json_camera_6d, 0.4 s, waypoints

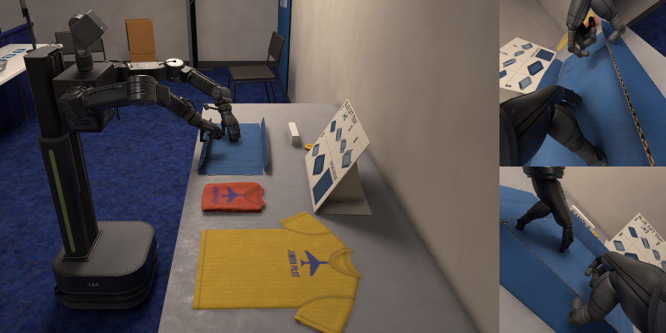R -159 -106 1852, 13 88 46, 99 -16 1, 27, tips 14 12 90, 13 67 91, 5 37 63, -8 34 56, -18 33 50. L -99 -132 1973, 1 90 44, -43 -39 81, 81, tips 13 11 102, 18 -90 104, 4 -90 105, -10 -90 103, -24 -88 86. Base. Camera 808, 1 -89 -46
{"right": {"position": [-0.159, -0.106, 1.852], "rotation": [-0.077, -0.458, 0.886, 0.988, -0.155, 0.006], "gripper": 0.027, "thumb": [0.014, 0.012, 0.090], "index": [0.013, 0.067, 0.091], "middle": [0.005, 0.037, 0.063], "ring": [-0.008, 0.034, 0.056], "little": [-0.018, 0.033, 0.050]}, "left": {"position": [-0.099, -0.132, 1.973], "rotation": [-0.901, 0.202, -0.383, -0.433, -0.390, 0.813], "gripper": 0.081, "thumb": [0.013, 0.011, 0.102], "index": [0.018, -0.090, 0.104], "middle": [0.004, -0.090, 0.105], "ring": [-0.010, -0.090, 0.103], "little": [-0.024, -0.088, 0.086]}, "base": [0.000, 0.000, 0.000]}

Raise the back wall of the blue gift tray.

{"right": {"position": [-0.191, -0.108, 1.852], "rotation": [-0.078, -0.456, 0.886, 0.978, -0.208, -0.021], "gripper": 0.027, "thumb": [0.013, 0.012, 0.090], "index": [0.013, 0.067, 0.091], "middle": [0.005, 0.037, 0.063], "ring": [-0.008, 0.034, 0.056], "little": [-0.018, 0.032, 0.050]}, "left": {"position": [-0.102, -0.120, 1.982], "rotation": [-0.907, 0.187, -0.377, -0.421, -0.419, 0.804], "gripper": 0.074, "thumb": [0.011, 0.006, 0.103], "index": [0.018, -0.090, 0.104], "middle": [0.007, -0.071, 0.107], "ring": [-0.010, -0.090, 0.103], "little": [-0.024, -0.088, 0.086]}, "base": [0.000, 0.000, 0.000]}
